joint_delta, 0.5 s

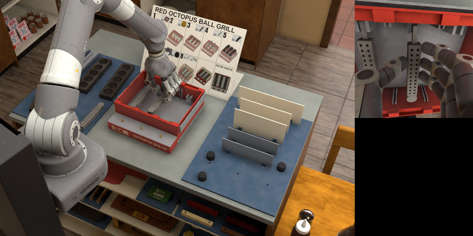R joints -30 50 -20 95 1 45 73, 628 114 932, 2 -13 -99, 19 -97 13, 19, tips 0 -22 175, 30 20 178, 0 20 178, -30 20 178. Torso joints 884. Base. Camera -349 -769 2146, 53 45 -72, 63 -77 -1

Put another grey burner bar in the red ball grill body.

R503514504495506490502485t500515494i500492497m500490497r500492497 B500500500
